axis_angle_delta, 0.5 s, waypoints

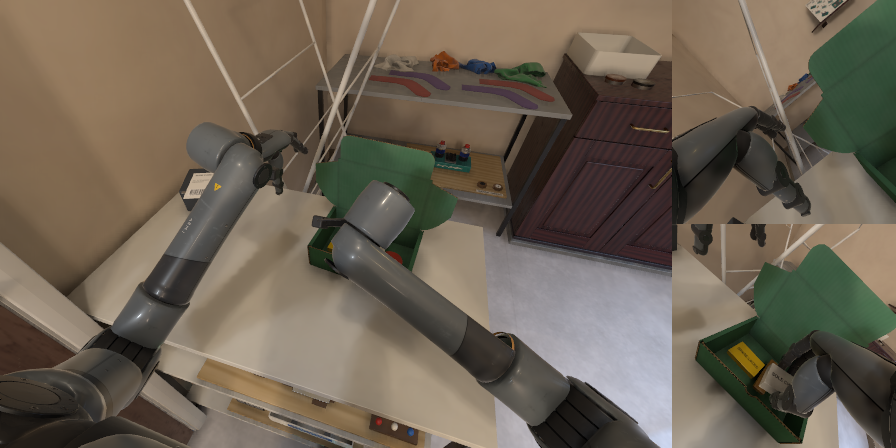R 541 79 922, 5 0 -100, 100 9 5, 30, tips 16 23 123, 25 69 125, 6 69 124, -14 43 57. L 650 297 989, 38 -6 -92, -92 11 -39, 96, tips 17 12 122, 29 -105 124, 6 -106 125, -13 -40 67. Base. Head 17 45. Camera 128 24 1383, 68 21 -70, 29 -96 0

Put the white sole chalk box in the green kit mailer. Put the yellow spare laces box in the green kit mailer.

right position: 5.9 6.2 -3.8; rotation: 0.05 0.01 -1.00 7.6; gripper: 1.6; thumb: 0.3 1.8 -0.4; index: -0.1 -0.9 -0.2; middle: 0.0 -0.8 -0.2; ring: 0.0 0.0 0.0
left position: 6.7 0.3 1.3; rotation: -0.10 -0.99 0.03 6.5; gripper: 9.6; thumb: 0.0 0.1 0.0; index: 0.0 -0.1 0.0; middle: 0.0 -0.1 0.0; ring: 0.0 -0.1 -0.1
base: 0.0 0.0 0.0
